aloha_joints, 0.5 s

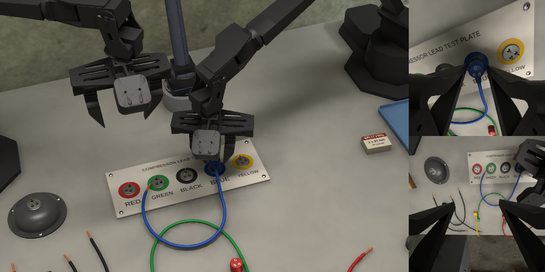R joints 54 6 79 -1 98 53, 284 -165 241, -2 -5 -100, -2 100 -5, 66. L joints 71 34 76 -1 69 48, 227 -3 34, 3 -1 -100, 40 92 0, 31. Camera 1110 -243 970, -70 18 -69, 29 96 -5
[1.240, 0.596, 1.332, -0.023, 1.200, 0.837, 0.47, 0.946, 0.104, 1.386, -0.016, 1.705, 0.928, 1.00]

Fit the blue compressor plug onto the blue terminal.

[1.240, 0.588, 1.293, -0.011, 1.267, 1.068, 0.47, 0.946, 0.104, 1.387, -0.016, 1.705, 0.928, 1.00]
